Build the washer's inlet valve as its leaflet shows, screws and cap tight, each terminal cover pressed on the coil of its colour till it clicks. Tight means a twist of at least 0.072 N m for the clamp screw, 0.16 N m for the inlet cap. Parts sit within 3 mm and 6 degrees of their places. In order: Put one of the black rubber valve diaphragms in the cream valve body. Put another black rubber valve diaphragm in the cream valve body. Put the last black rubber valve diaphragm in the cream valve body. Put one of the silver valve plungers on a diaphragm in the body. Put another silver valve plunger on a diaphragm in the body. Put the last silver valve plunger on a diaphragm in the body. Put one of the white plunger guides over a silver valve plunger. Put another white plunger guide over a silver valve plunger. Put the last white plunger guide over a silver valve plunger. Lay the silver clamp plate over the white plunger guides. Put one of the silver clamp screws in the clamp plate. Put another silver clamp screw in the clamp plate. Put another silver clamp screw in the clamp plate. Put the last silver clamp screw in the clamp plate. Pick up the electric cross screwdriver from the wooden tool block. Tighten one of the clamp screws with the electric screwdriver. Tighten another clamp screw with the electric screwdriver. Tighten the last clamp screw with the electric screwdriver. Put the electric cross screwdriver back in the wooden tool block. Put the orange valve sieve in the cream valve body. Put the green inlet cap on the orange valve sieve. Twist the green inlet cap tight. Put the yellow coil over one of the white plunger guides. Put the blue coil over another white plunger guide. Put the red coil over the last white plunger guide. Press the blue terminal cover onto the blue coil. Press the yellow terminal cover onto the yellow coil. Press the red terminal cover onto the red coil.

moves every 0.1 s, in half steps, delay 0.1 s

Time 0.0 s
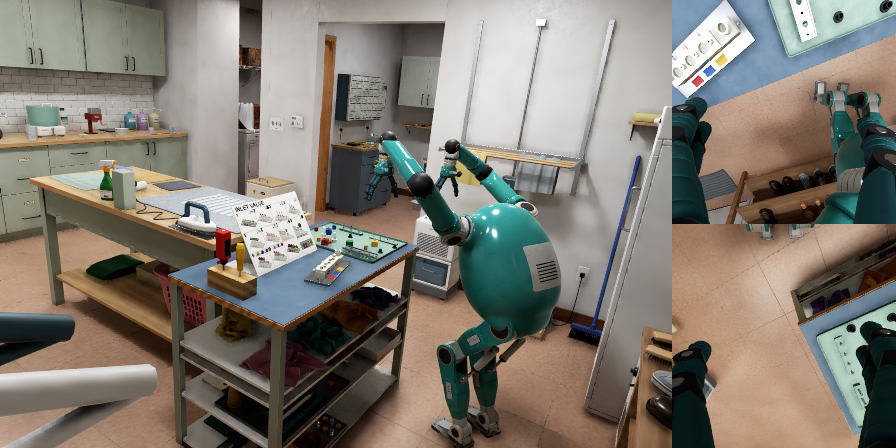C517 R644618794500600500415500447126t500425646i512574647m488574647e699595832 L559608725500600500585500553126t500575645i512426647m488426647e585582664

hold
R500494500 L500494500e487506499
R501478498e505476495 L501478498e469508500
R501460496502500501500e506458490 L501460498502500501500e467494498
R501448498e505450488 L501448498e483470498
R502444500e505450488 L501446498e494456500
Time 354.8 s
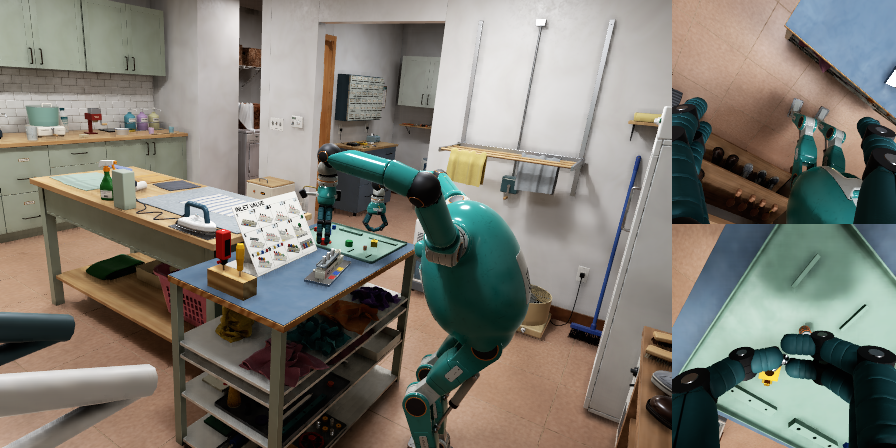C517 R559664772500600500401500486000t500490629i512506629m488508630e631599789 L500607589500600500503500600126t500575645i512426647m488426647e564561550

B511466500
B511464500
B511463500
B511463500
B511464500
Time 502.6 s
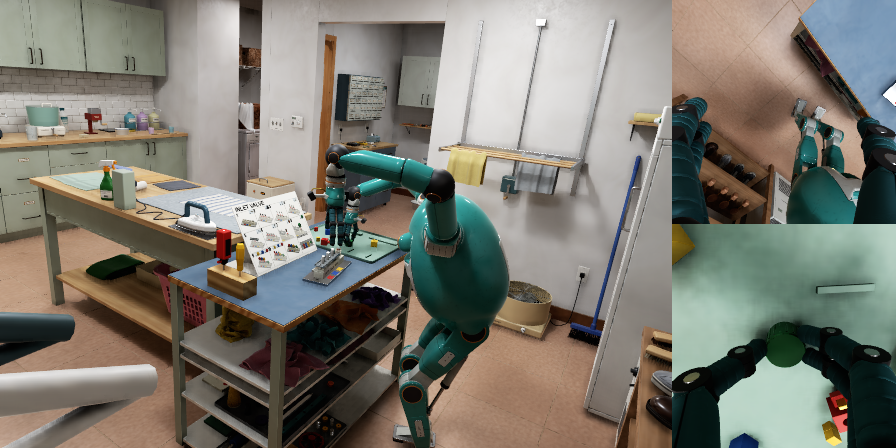C517 R532682787500600499443499418026t500477645i512519646m488523646e600604813 L506607585500600500482500598126t500575645i512426647m488426647e576561563

R497450488500478500500
R490444459500446500500
R482454432499414498500e462500494
R476464419499398498500t500515495i500489496m500487496e445504488
R478470418500394500500t500517494i500487495m500485495
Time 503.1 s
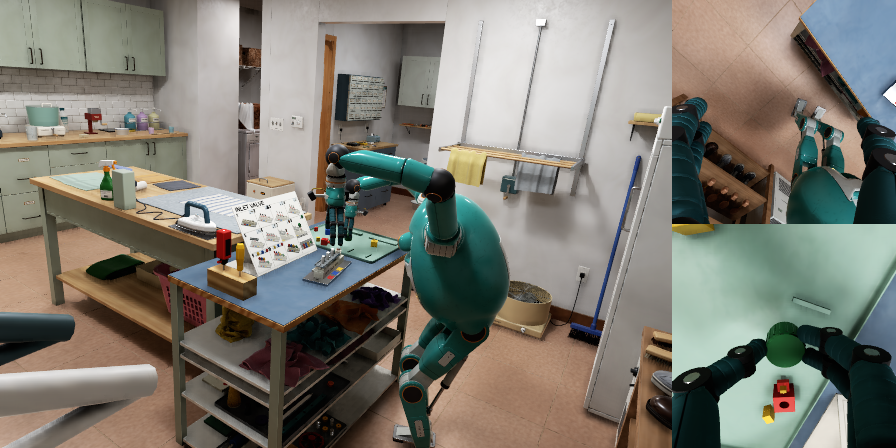C517 R529670777500600499488499401026t500477645i512519646m488523646e597602812 L506607585500600500482500598126t500575645i512426647m488426647e576560563

R482476420500392500500t500519493i500486495m500483495
R479474424500392500500t500520493i500486495
R480478426500392500500m500483494
R480478426500392500500e438508473
R480476426500392500500e438504469
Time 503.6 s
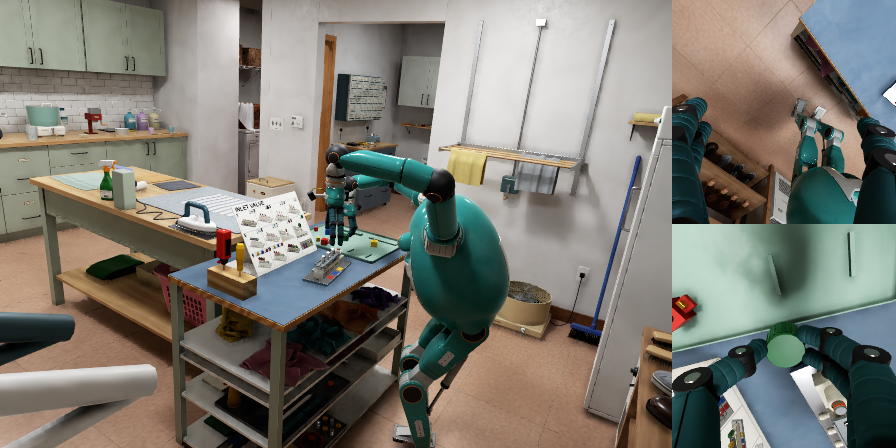C517 R524664756500600500577500436026t500478645i512519646m488523646e581606808 L506607585500600500482500598126t500575645i512426647m488426647e576560563

R479476424500392500500e435506464
R480474421498394501500e439506462
R479478420497396499500e435508455
R478478422498404501500e440502452
R482488429500418500500e445504453
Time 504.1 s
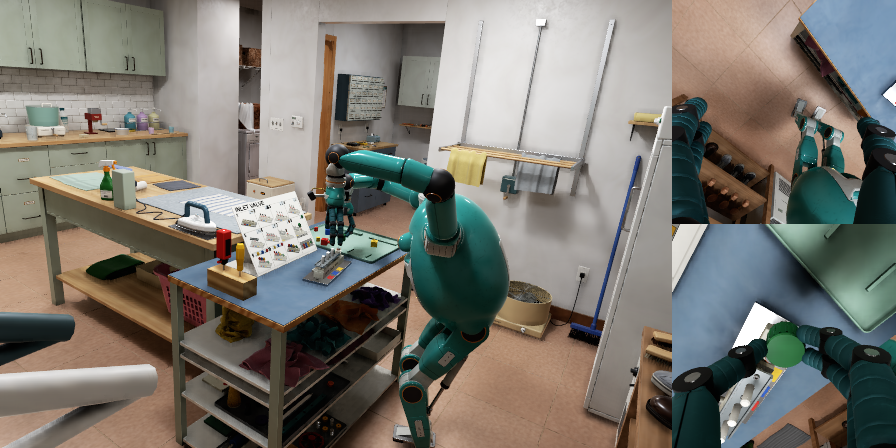C517 R519657735500600500596500529026t500478645i512519646m488523646e564607797 L506607585500600500482500598126t500575645i512426647m488426647e576560563

R487504450500442500500
R493524472500464500500
R496516489498482501500
R500506496498494501500
hold
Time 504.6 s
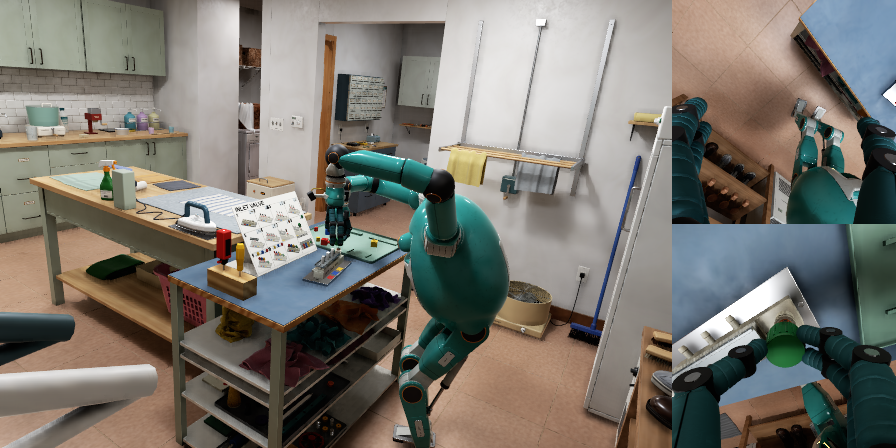C517 R516659726500600500577500564026t500478645i512519646m488523646e555610789 L506607585500600500482500598126t500575645i512426647m488426647e576561563

hold
R501512502507500505500
R500522504512500509500
R499524503
R500520500
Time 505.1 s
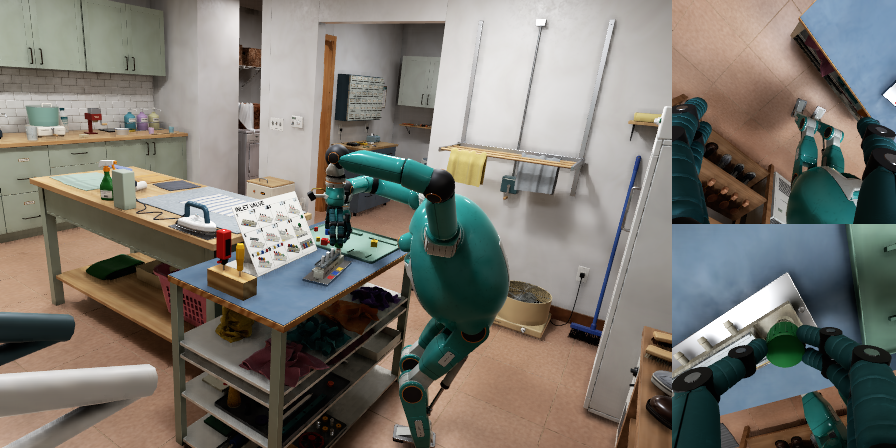C517 R516662726496600505577500564026t500478645i512519646m488523646e554610789 L506607585500600500482500598126t500575645i512426647m488426647e576561563

hold
R500502500
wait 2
R500502500
hold
R501504502
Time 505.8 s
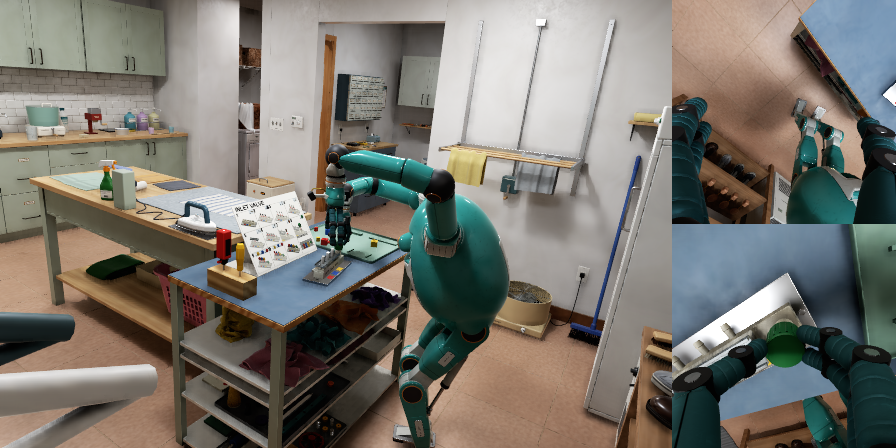C517 R516664726495600505577500564026t500478645i512519646m488523646e554611789 L506607585500600500482500598126t500575645i512426647m488426647e576561563

R500506500
R500508500
R500510500
R500510500
R500508500
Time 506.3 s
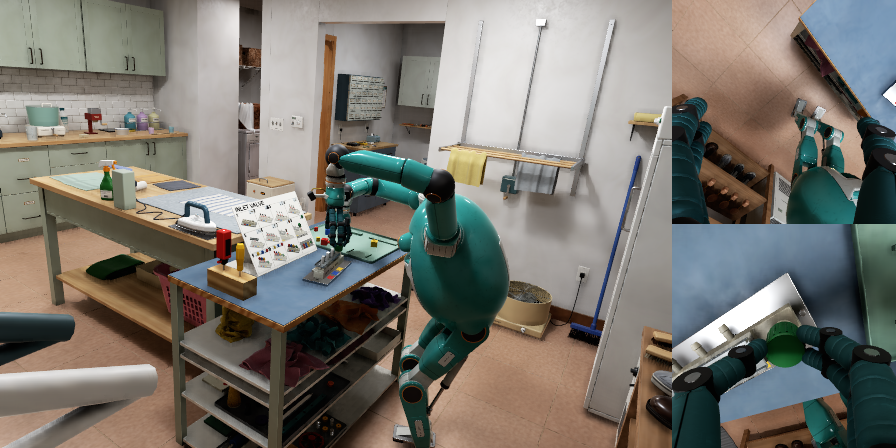C517 R516666726496600505577500564026t500478645i512519646m488523646e554612789 L506607585500600500482500598126t500575645i512426647m488426647e576561563

hold
R502498499
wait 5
R502500499
R500500500
hold
hold
R501500502501548502500
R501500502501594502500
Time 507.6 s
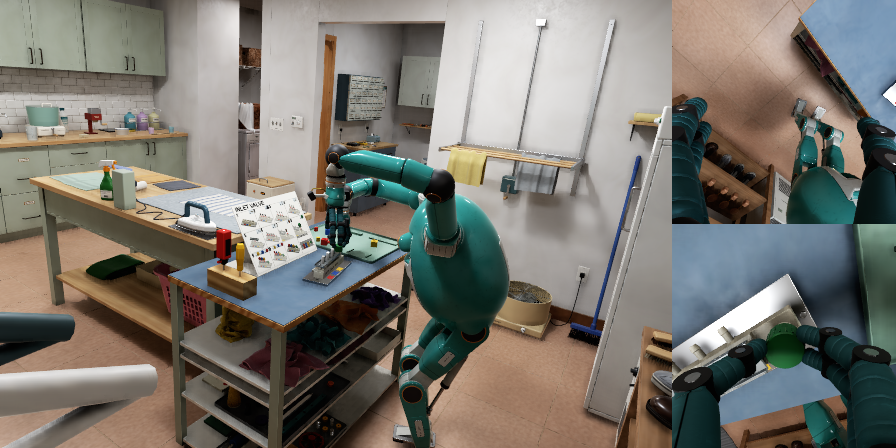C517 R516667726496600505577500564026t500477645i512519646m488522646e554613789 L506607585500600500482500598126t500575645i512426647m488426647e576561563

R500500500500612500500
R500502500500612500500
R500500500501612502500e494498494
R500500500501614502500
R500500500501614502500
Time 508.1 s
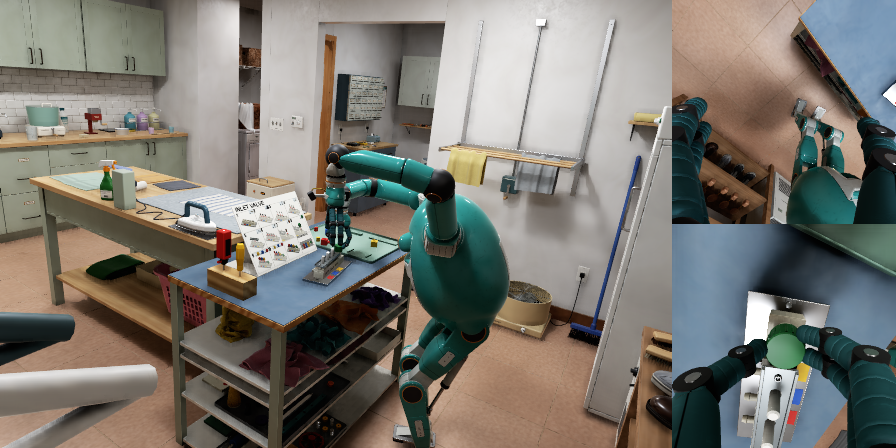C517 R516667727501600507597501474026t500478645i512519646m488523646e553614788 L506607585500600500482500598126t500575645i512426647m488426647e576561563

R499500498500614500500
R499502498500614500500e504496502
R497500499501614502500
R497500499501614502500
R497502499501614502500
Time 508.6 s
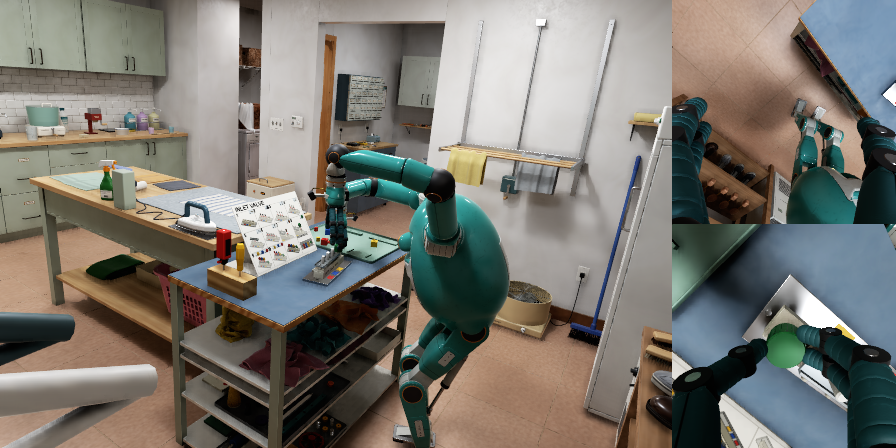C517 R517667726506600502525501403026t500478645i512519646m488523646e553613788 L506607585500600500482500598126t500575645i512426647m488426647e576560563

R496500500501614502500
R496500500501614502500e509494511
R496502500501614502500
R497500502501614502500
R495500503501614502500
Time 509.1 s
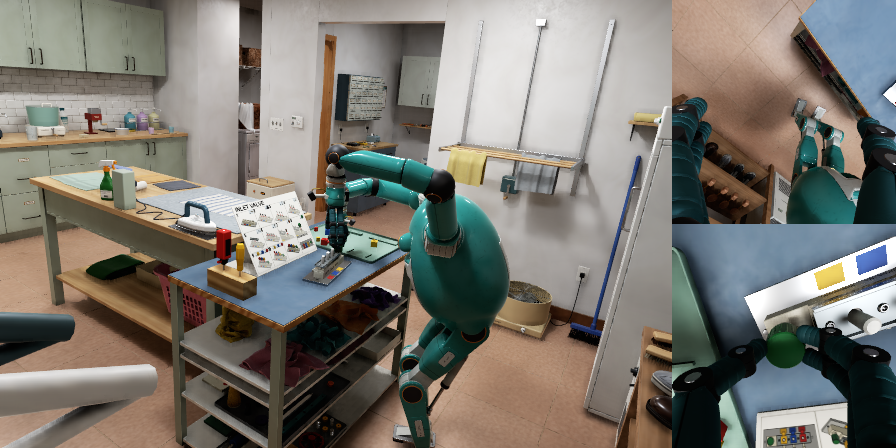C517 R517667725505600496428501430026t500477645i512519646m488522646e555613790 L506607585500600500482500598126t500575645i512426647m488426647e576561563

R495502503498614501500e509492508
R495500503499614503500
R496500505501614502500
R496502505500614500500
R498502504500614500500
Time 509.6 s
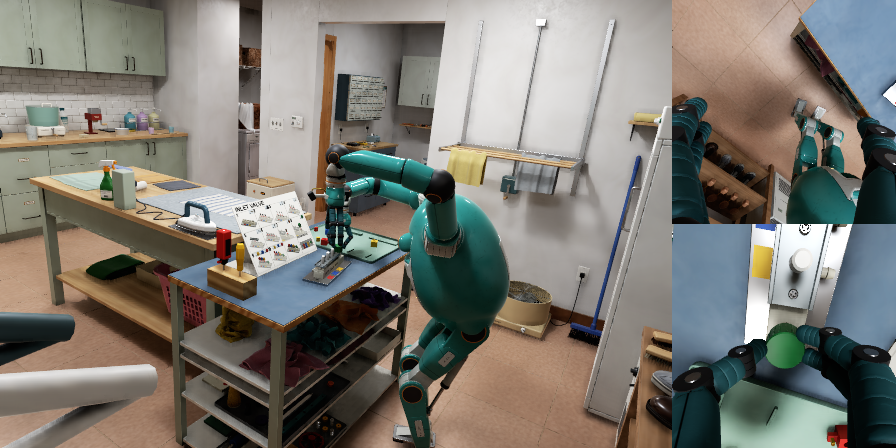C517 R516667725498600494404500527026t500477645i512518646m488522646e557612792 L506607585500600500482500598126t500575645i512426647m488426647e576561563

R499500505501614502500e499492498
R499500505503614501500
R499502505500614500500
R500502504501606502500
R500500504501566502500t500521492i500488496
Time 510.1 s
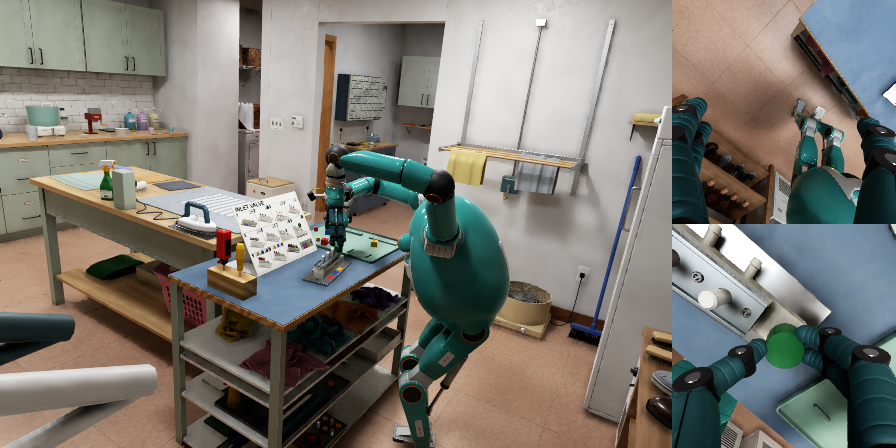C517 R516667725494600498476500597026t500477645i512518646m488522646e557611792 L506607585500600500482500598126t500575645i512426647m488426647e576561563

R501500502500524500500
hold
R501500502502500499500
hold
hold
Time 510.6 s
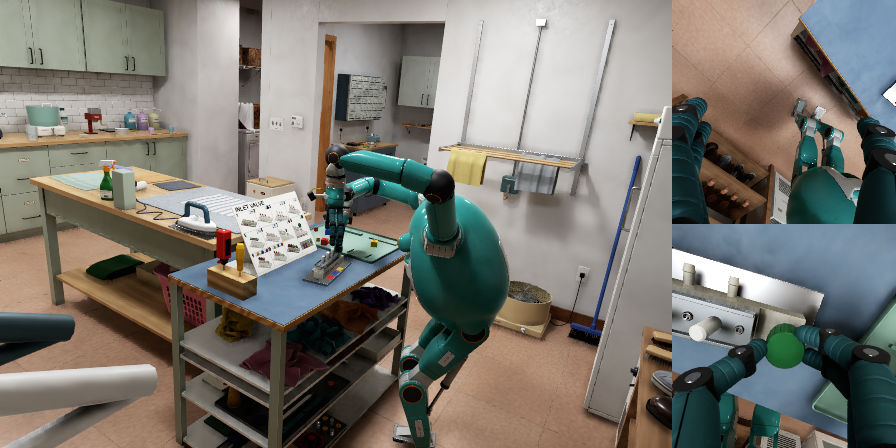C517 R516667726493600500506500600026t500477645i512518646m488522646e556611791 L506607585500600500482500598126t500575645i512426647m488426647e576561563

Rt500516494i500491497m500487496
Rt500505498i500497499m500496499
Rt500499500i500501500m500501500
Rt500498500i500502500m500502500
Rt500498500i500503500m500503500
Rt500497500i500504500m500504500
Rt500496500i500507500
Rt500497500
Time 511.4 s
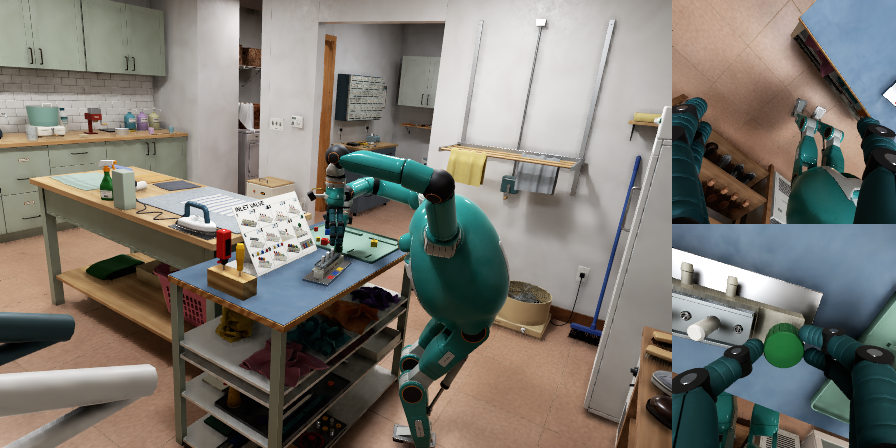C517 R516667726494600501506500600033t500473646i512522646m488526646e556611791 L506607585500600500482500598126t500575645i512426647m488426647e576561563

Rt500499500
hold
R500500500500492500500
R500500500500452500500e506494506
R501500502500410500500
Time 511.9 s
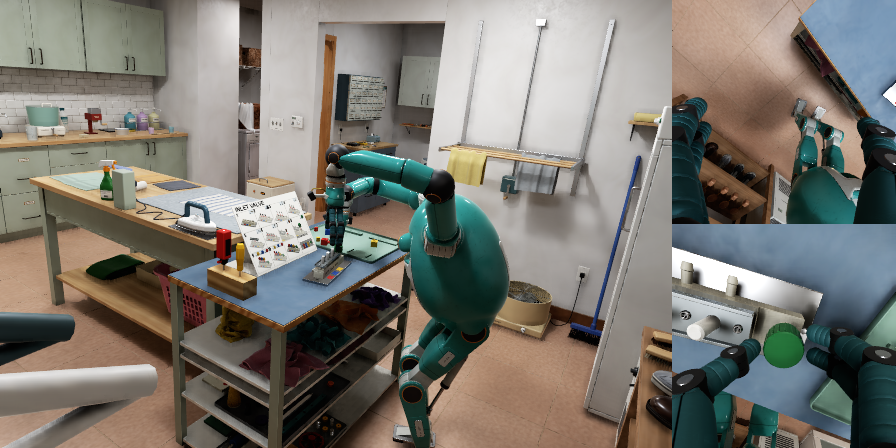C517 R516667726493600501503500600040t500471646i512528646m488528646e556611791 L506607585500600500482500598126t500575645i512426647m488426647e576561563

R501500502500390500500
R501502502499386498500
R498500501499384498500
R498500501499384498500e500500500
R500500500500384500500
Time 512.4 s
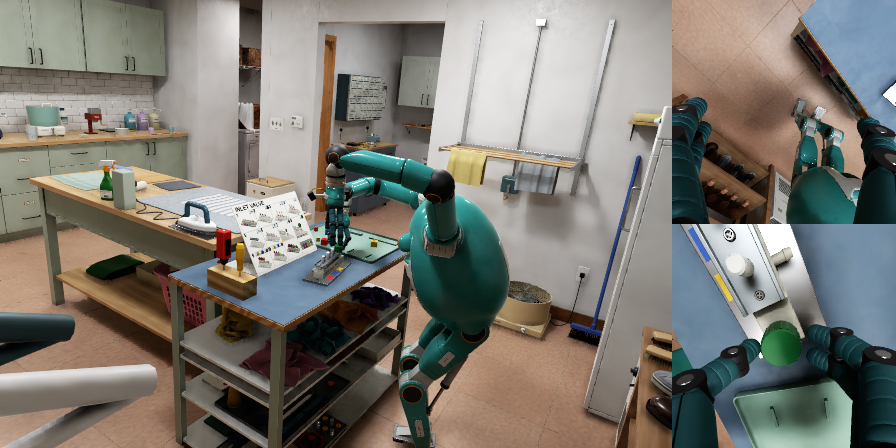C517 R516667726496600495420500560040t500471646i512528646m488528646e558612793 L506607585500600500482500598126t500575645i512426647m488426647e576561563

R499500503498384501500
R501500502499384498500
R498500501500384500500e492500491
R497500499500384500500
R499500498500384500500
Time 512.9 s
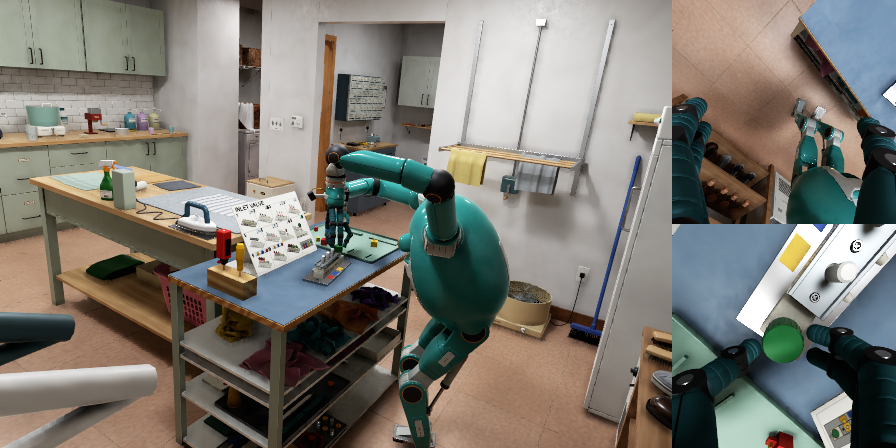C517 R516667726502600494405500469040t500471646i512528646m488528646e557613792 L506607585500600500482500598126t500575645i512426647m488426647e576561563

R500502500500384500500
R498500501500384500500
R498500501500384500500e490498490
R499500498500384500500
R499498498500384500500
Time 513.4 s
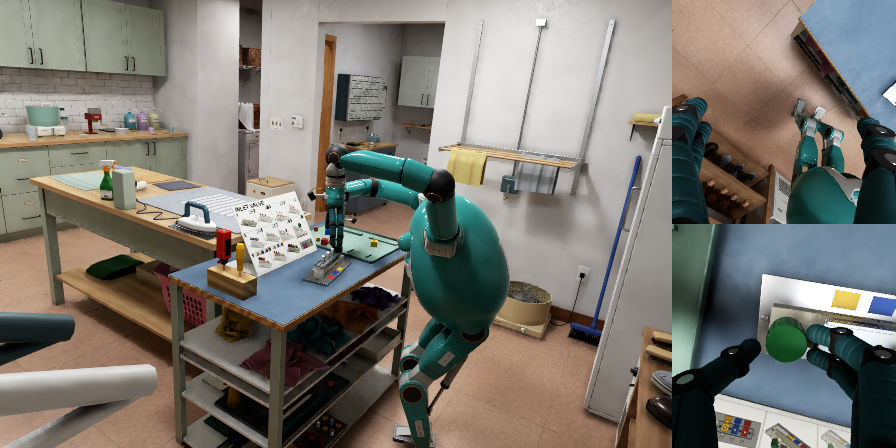C517 R516667727506600499493500400040t500471646i512528646m488528646e554614789 L506607585500600500482500598126t500575645i512426647m488426647e576561563

R499498498500384500500
R500500500500384500500e493496492
R502502499500384500500
R502500499500384500500
R501500497502384499500
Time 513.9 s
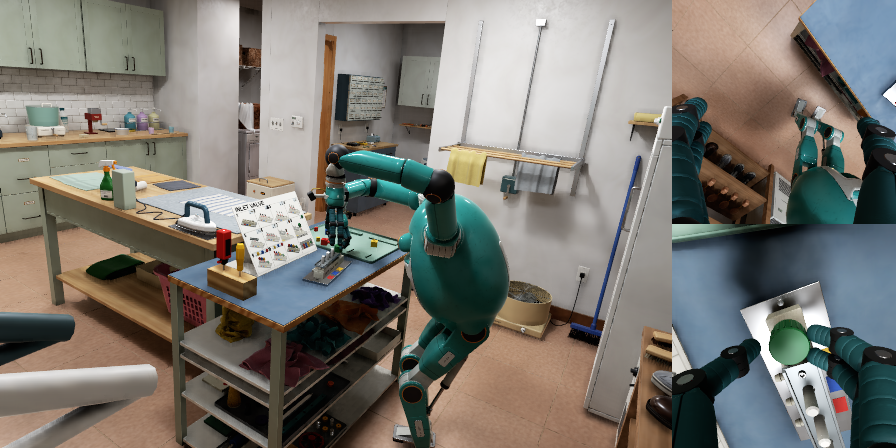C517 R516667726503600505584500447040t500471646i512528646m488528646e553614787 L506607585500600500482500598126t500575645i512426647m488426647e576561563

R499500498502384499500e503496501
R500500500499384498500
R501500502499384498500
R503504501500392500500
R501498497500432500500
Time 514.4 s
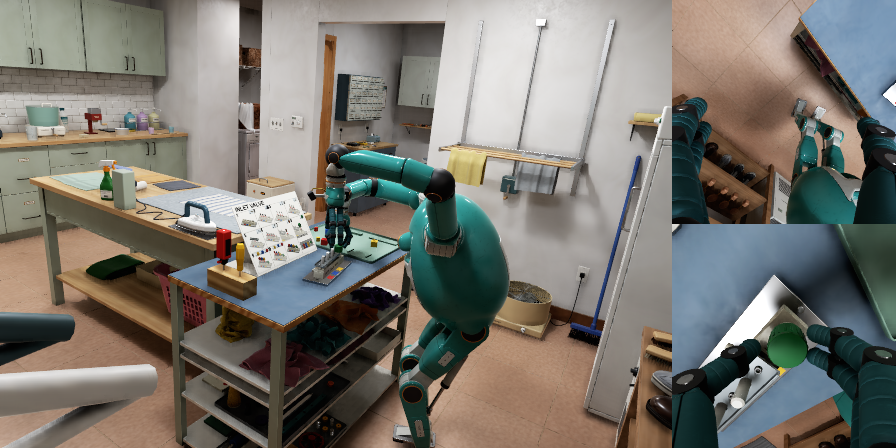C517 R516667726497600506587500549040t500471646i512528646m488528646e554614788 L506607585500600500482500598126t500575645i512426647m488426647e576560563

R499498498500476500500
hold
hold
Rt500505500i500496500m500496500
Ri500495500
Rt500505500m500496500
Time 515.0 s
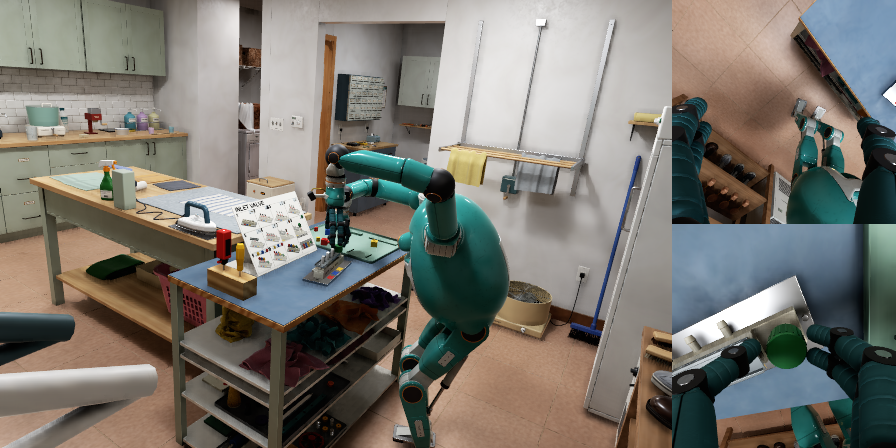C517 R515667726495600505569500573038t500472646i512527646m488527646e554614789 L506607585500600500482500598126t500575645i512426647m488426647e576560563

Rt500505500i500495500m500501500
Rt500505500i500495500m500501500
Rt500500499
Rt500504498i500498499m500497499
Rt500512496i500492497m500491498
Rt500516494i500490496m500488497
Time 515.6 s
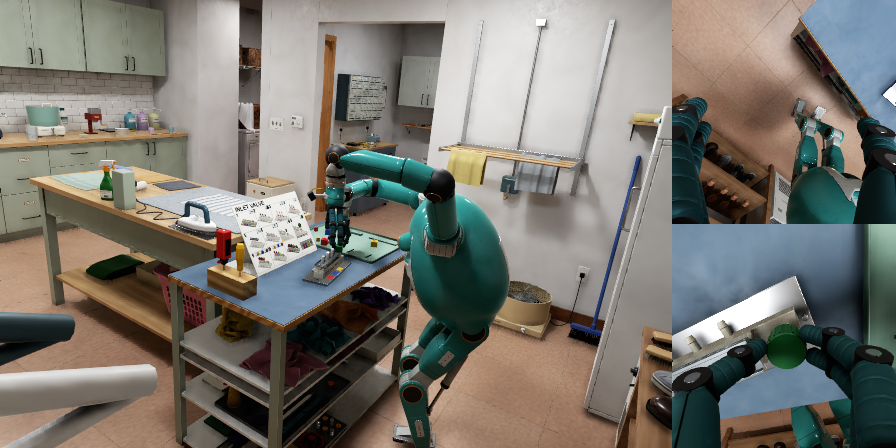C517 R515667726495600505569500572028t500478645i512521646m488525646e554614789 L506607585500600500482500598126t500575645i512426647m488426647e576560563

Rt500515495i500490497
R503500501500506500500
R503500501500546500500e496494498
R500500500500590500500t500515495i500490497m500489497
R500500500500612500500t500517494i500488497m500487497
R500500500500616500500t500519493i500487496m500486496
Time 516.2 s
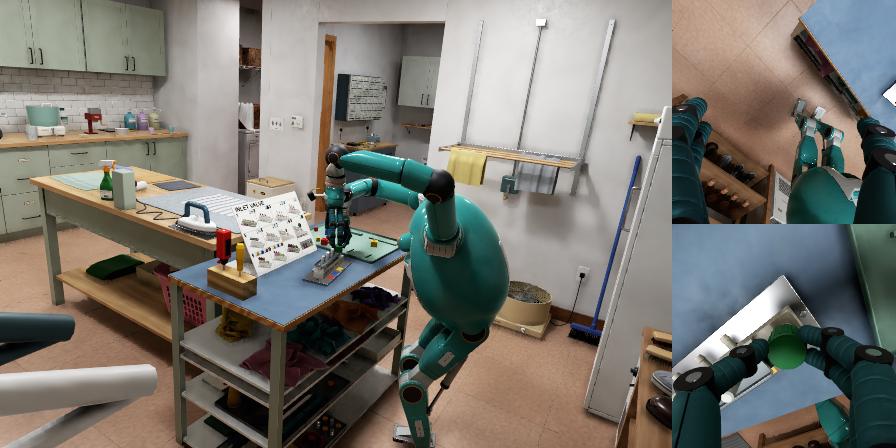C517 R515667726497600506589500546026t500479645i512520646m488525646e553613788 L506607585500600500482500598126t500575645i512426647m488426647e576561563

R499500498500616500500i500485495m500484496
R499500498501616502500m500484495e498498497
R498500497501618502500
R496500498499618503500
R495500496499616503500
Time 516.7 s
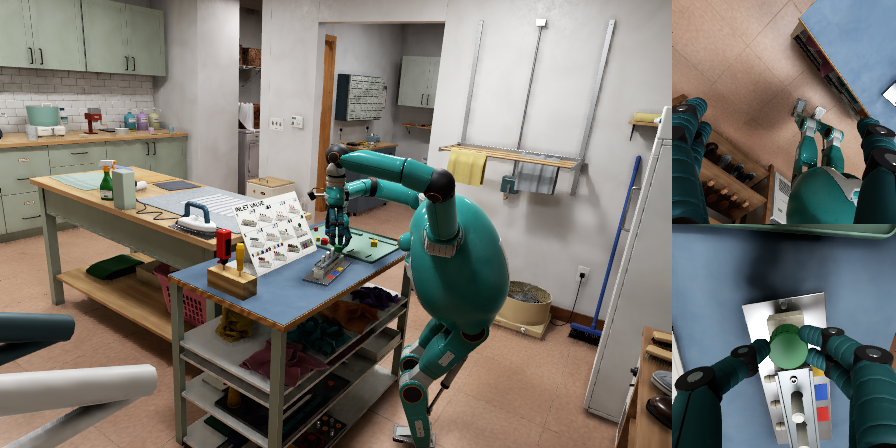C517 R516667727504600506583500444026t500480645i512521646m488525646e553614787 L506607586500600500482500598126t500575645i512426647m488426647e576560563

R494500497499616503500e503496505
R492500498499616503500
R490500499499618503500
R490500499501618502500
R489500502501618502500e509494508
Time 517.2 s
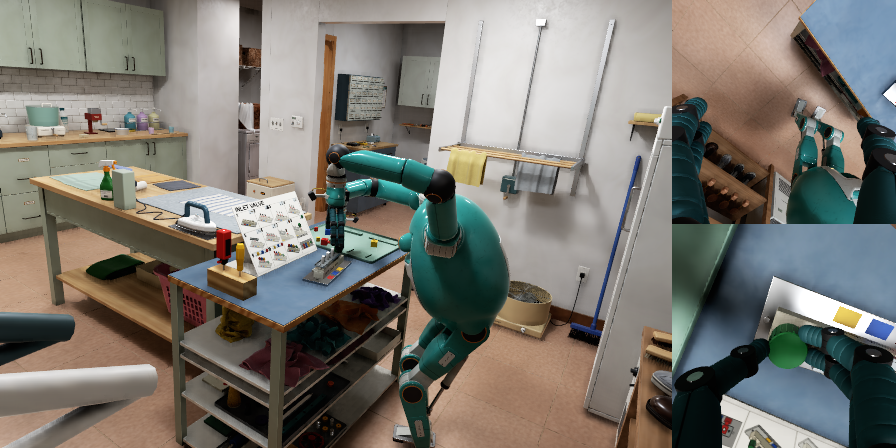C517 R517667726507600500490500400026t500479645i512520646m488525646e554614789 L506607585500600500482500598126t500575645i512426647m488426647e576561563

R489500502499616503500e510492510
R490500503499616503500e510492510
R491500505501618502500
R491500505501618502500
R494500506501618502500
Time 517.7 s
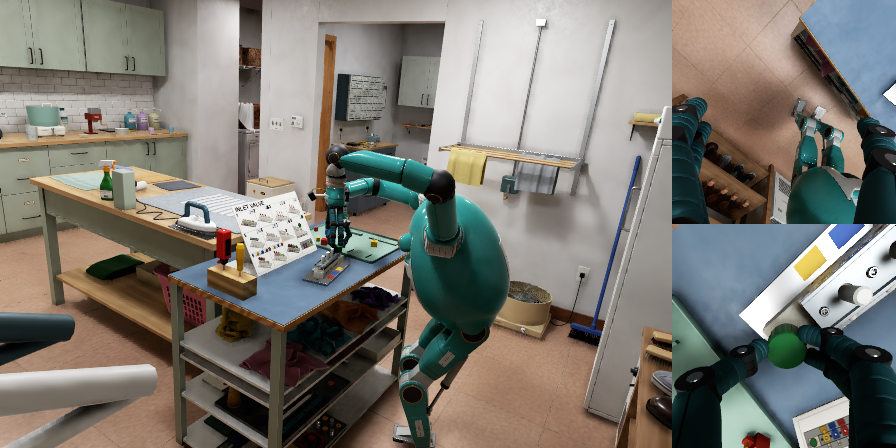C517 R517667725503600494408500461026t500479645i512520646m488524646e557613792 L506607585500600500482500598126t500575645i512426647m488426647e576561563

R495500507501618502500
R495502507503618501500
R497502506503618501500e504490502
R498500508503616501500
R500500507503616501500
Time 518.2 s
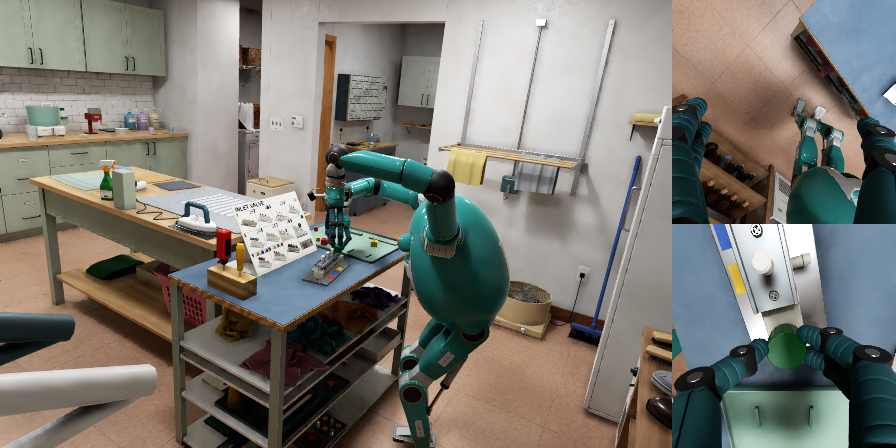C517 R516668725496600495422500563026t500479645i512519646m488524646e557612792 L506607585500600500481500598126t500575645i512426647m488426647e576561563

R501502506503616501500
R501502506500610500500
R503500505500570500500
hold
R505500504502504499500
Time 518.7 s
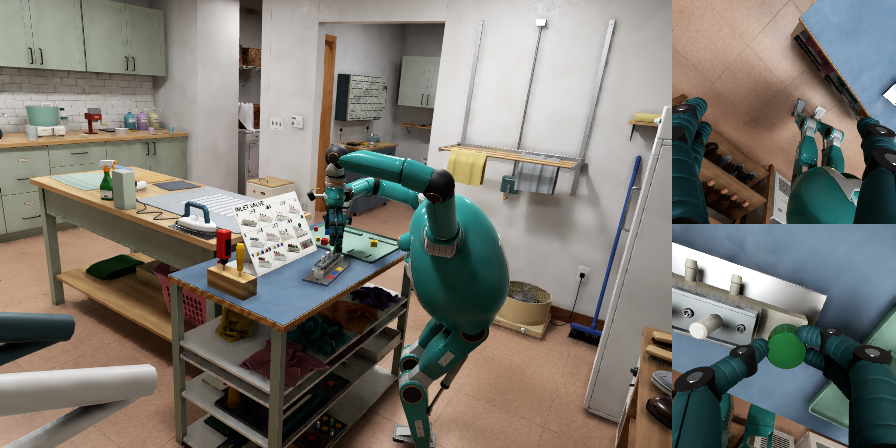C517 R515668725493600499504501600026t500479645i512519646m488524646e556612791 L506607585500600500482500598126t500575645i512426647m488426647e576560563

hold
R500500500500500500500
hold
hold
hold
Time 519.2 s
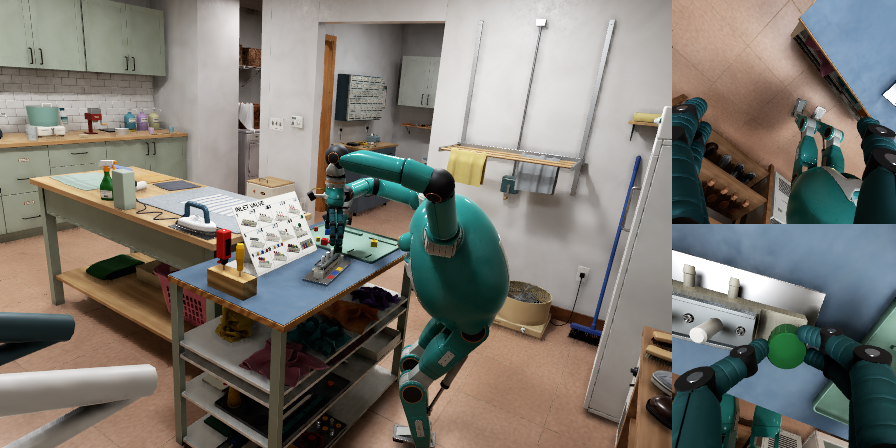C517 R515668725493600500506501600026t500479645i512519646m488524646e556612791 L506607585500600500482500598126t500575645i512426647m488426647e576560563

Rt500517493i500489496m500488497
Rt500507498i500495499m500495499
Rt500499500i500501500m500501500
Rt500498500i500502500m500502500
Rt500497500i500503500m500503500
Rt500497500i500503500m500504500
Rt500495500i500506500m500504500
Rm500501500
Ri500503500m500498500
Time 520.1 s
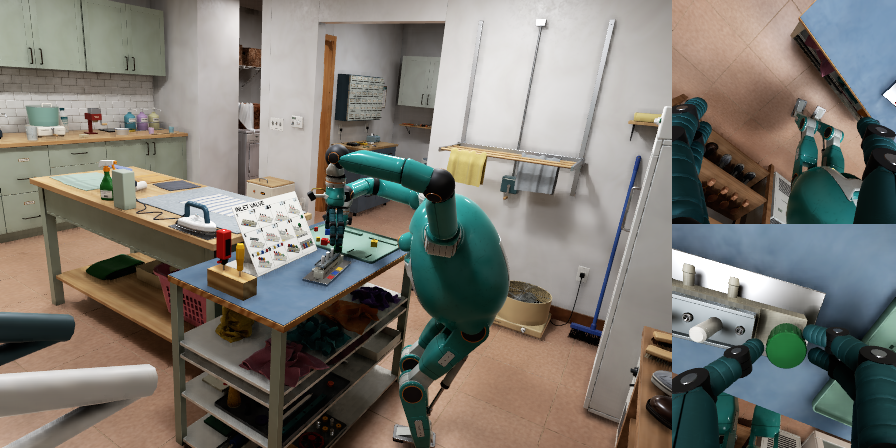C517 R515668726493600500506501600038t500472646i512526646m488530646e556612791 L506607585500600500482500598126t500575645i512426647m488426647e576560563

Rm500498500
R500500500500496500500
R503500501502462499500
R505500501502416499500
R504500502499390498500
R503500501499386498500
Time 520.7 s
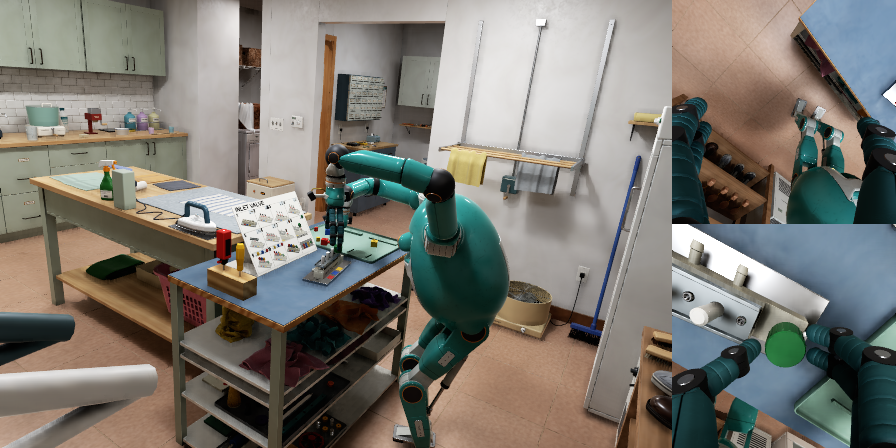C517 R516668726494600499476500597039t500471646i512527647m488528646e557612791 L506607585500600500482500598126t500575645i512426647m488426647e576560563

R503502501499384498500e505498504
R503500501499384498500
R501500502499384498500
R501502502499384498500
R498500501499384498500
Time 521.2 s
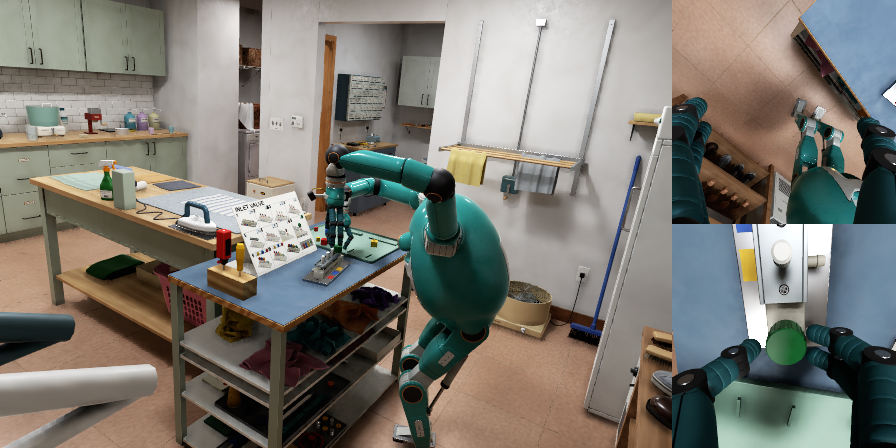C517 R517668726499600494403501526039t500471646i512527647m488528646e558613792 L506607585500600500482500598126t500575645i512426647m488426647e576560563

R500498500499384498500
R501500502499384498500e492498493
R499500503498384501500
R499500503500384500500
R500500500499384498500
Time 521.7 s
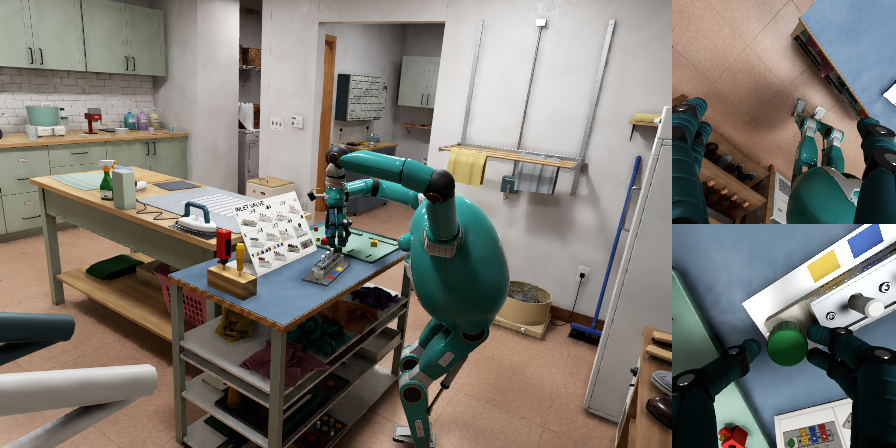C517 R517668726506600497431501427039t500471646i512527647m488528646e556614790 L506607585500600500482500598126t500575645i512426647m488426647e576561563

R498500501499386498500e491498489
R498500501499386498500
R498500501500384500500
R500502500499384498500
R497500499499384498500
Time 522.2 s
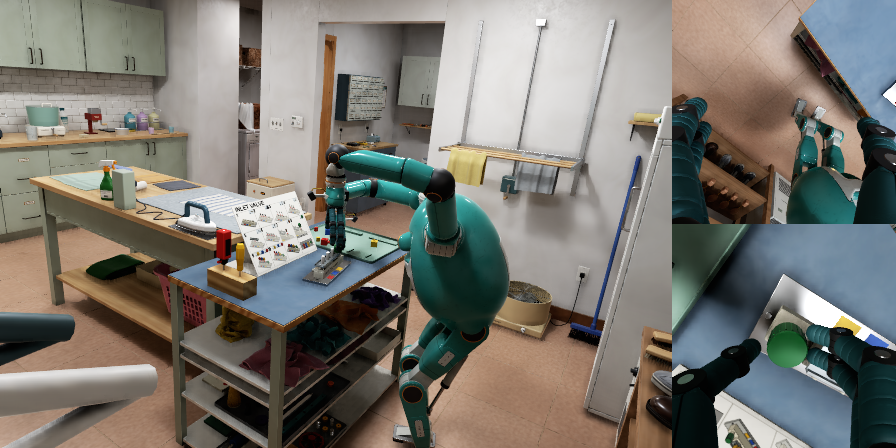C517 R516668727506600504531501405039t500471646i512527647m488528646e553615788 L506607585500600500482500598126t500575645i512426647m488426647e576560563

R497500499500384500500e496494498
R499500498500384500500
R499498498499384498500
R499498498499384498500
R500502500499386498500e507494508
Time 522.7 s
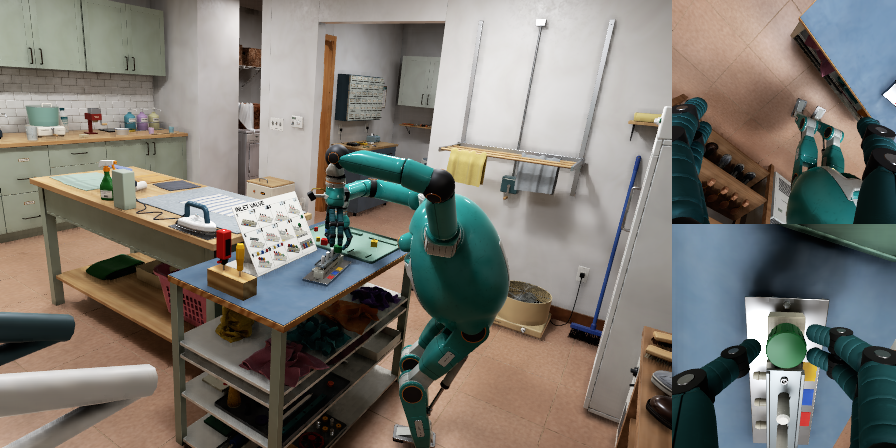C517 R516668727501600508598501482039t500471646i512527647m488528646e553614787 L506607585500600500482500598126t500575645i512426647m488426647e576561563

R500500500499386498500
R499498498500388500500
R501500497500422500500
R500502500500468500500
hold
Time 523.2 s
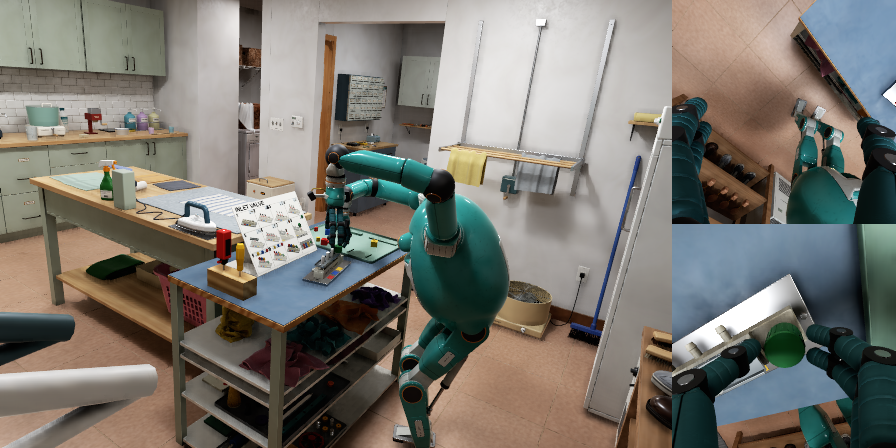C517 R516668726495600505571500570039t500471646i512527647m488528646e554614789 L506607585500600500482500598126t500575645i512426647m488426647e576561563

R500500500
Rt500503500i500498500m500498500
Rt500506500i500495500m500495500
hold
Rt500506500i500495500m500496500
Rt500500499i500495500m500496500
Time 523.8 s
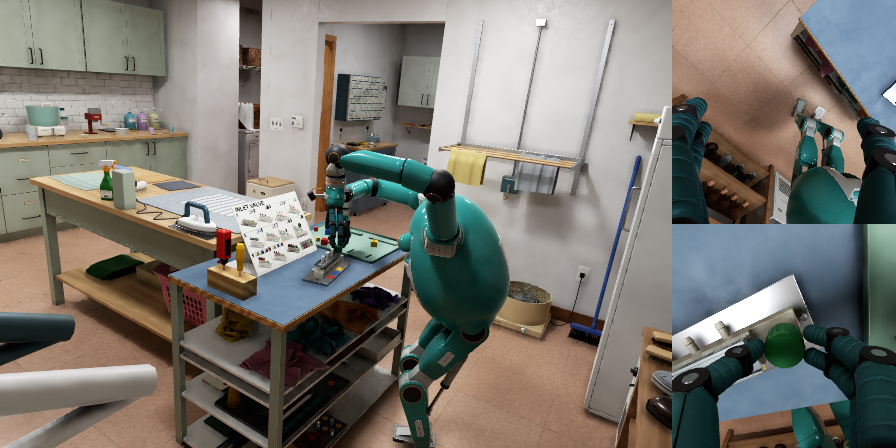C517 R516668726494600505569500572032t500475646i512524646m488524646e554614789 L506607585500600500482500598126t500575645i512426647m488426647e576561563

Ri500495500m500501500
Rt500504499i500499500m500499500
Rt500513497i500494498m500493498
Rt500518494i500491496m500488496
Rt500514495i500492497m500491497
R501500502500502500500t500515495i500491497m500489497
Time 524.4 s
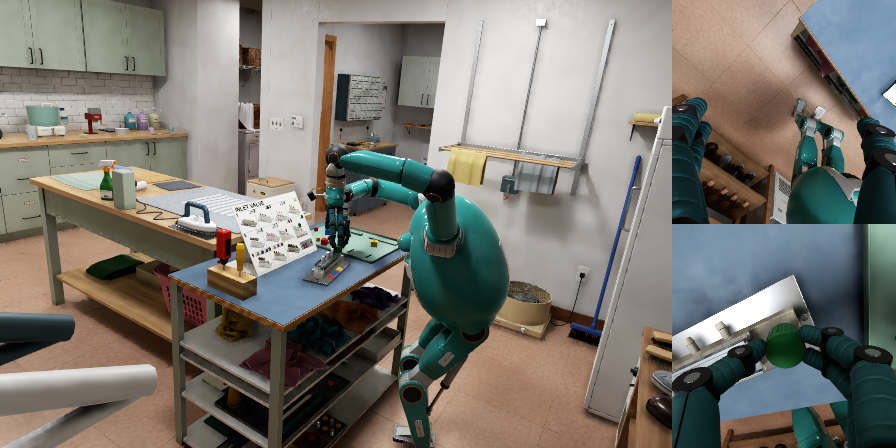C517 R515668726494600505569500572027t500477645i512520646m488523646e554614789 L506607585500600500482500598126t500575645i512426647m488426647e576561563

R501498502500538500500t500517494i500489496m500488496
R501498502500584500500t500519493i500488496m500486496
R501500502500610500500t500521492i500486495m500484495
R501500502501616502500e493496492
R501498502501616502500
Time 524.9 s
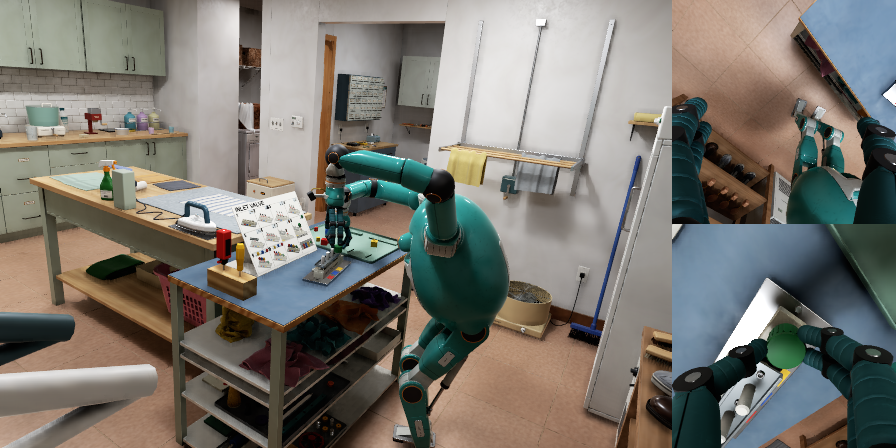C517 R516668727498600507598500519026t500478645i512520646m488523646e553615788 L506607585500600500482500598126t500575645i512426647m488426647e576561563

R501498502501614502500
R501500502501614502500
R501500502501616502500
R501498502501616502500e504496502
R500498500501616502500
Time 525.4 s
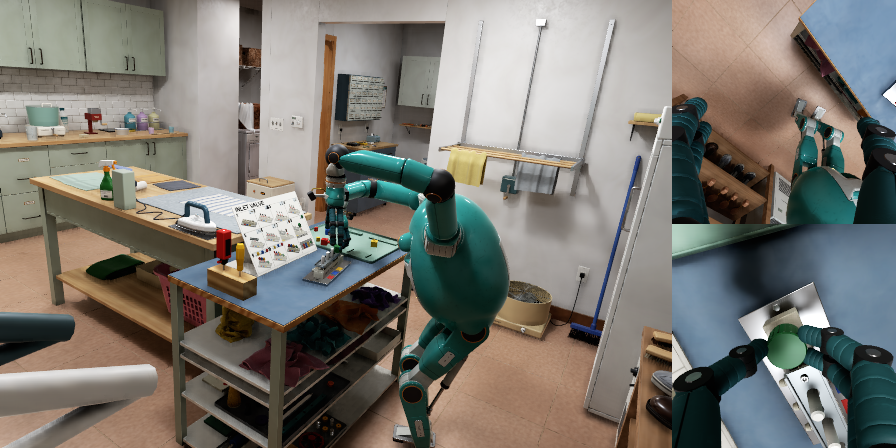C517 R516668727505600506564501423026t500478645i512520646m488523646e553615787 L506607585500600500482500598126t500575645i512426647m488426647e576561563

R500500500501616502500
R500500500501616502500
R500500500501616502500e509496511
R498500501501616502500
R498500501501616502500
